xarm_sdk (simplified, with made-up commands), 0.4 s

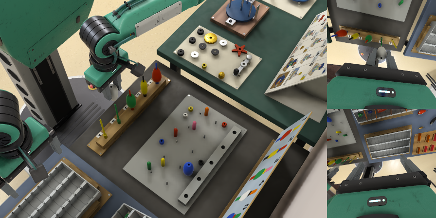R 452 -344 1063, 0 0 -100, 0 -100 0, 110. L 386 -53 953, 0 0 -100, 0 -100 0, 29. Base. Camera 858 -423 1797, -33 41 -85, 79 61 -2
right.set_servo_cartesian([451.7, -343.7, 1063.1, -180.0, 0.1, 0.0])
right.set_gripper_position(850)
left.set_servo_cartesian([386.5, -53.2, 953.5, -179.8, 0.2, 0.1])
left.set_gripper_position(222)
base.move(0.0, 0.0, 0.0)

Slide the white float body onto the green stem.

right.set_servo_cartesian([451.6, -343.7, 1063.0, -180.0, 0.1, 0.0])
left.set_servo_cartesian([385.2, -52.8, 927.6, -179.8, 0.2, 0.1])
left.set_gripper_position(144)
base.move(-0.1, 0.0, 0.0)
